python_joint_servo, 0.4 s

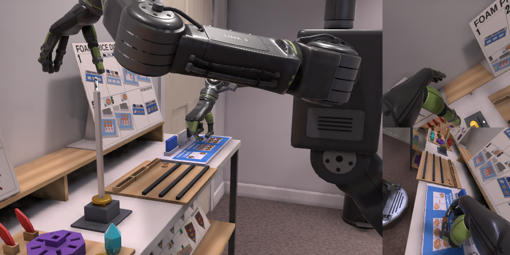R joints 52 73 -60 96 110 -65 -46, 419 -326 44, -16 4 -99, 47 88 -5, 6, tips 17 31 107, 18 60 108, 7 44 64, -10 42 58, -22 42 52. L joints 102 40 -71 91 71 -92 47, 562 190 325, 0 0 -100, -100 0 0, 96, tips 15 12 123, 21 -106 124, 4 -106 125, -13 -107 122, -28 -104 102. Torso joints 354. Base. Camera 45 958 395, 30 -93 -22, -95 -31 1
right.servo_j([0.911, 1.269, -1.053, 1.673, 1.916, -1.135, -0.806])
right.gripper.move(0.006)
right.move_thumb(0.017, 0.031, 0.107)
right.move_index(0.018, 0.060, 0.108)
right.move_middle(0.007, 0.044, 0.064)
right.move_ring(-0.010, 0.042, 0.058)
right.move_little(-0.022, 0.042, 0.052)
left.servo_j([1.773, 0.697, -1.242, 1.585, 1.236, -1.607, 0.828])
left.gripper.move(0.096)
left.move_thumb(0.015, 0.012, 0.123)
left.move_index(0.021, -0.106, 0.124)
left.move_middle(0.004, -0.106, 0.125)
left.move_ring(-0.013, -0.107, 0.122)
left.move_little(-0.028, -0.104, 0.102)
torso.move(0.354)
base.move(0.000, 0.000, 0.000)

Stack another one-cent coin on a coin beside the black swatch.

right.servo_j([0.779, 1.489, -1.024, 1.644, 2.026, -0.936, -0.932])
right.gripper.move(0.000)
right.move_thumb(0.018, 0.035, 0.105)
right.move_index(0.019, 0.054, 0.106)
right.move_ring(-0.011, 0.042, 0.058)
right.move_little(-0.021, 0.041, 0.053)
left.servo_j([1.773, 0.696, -1.243, 1.583, 1.236, -1.606, 0.827])
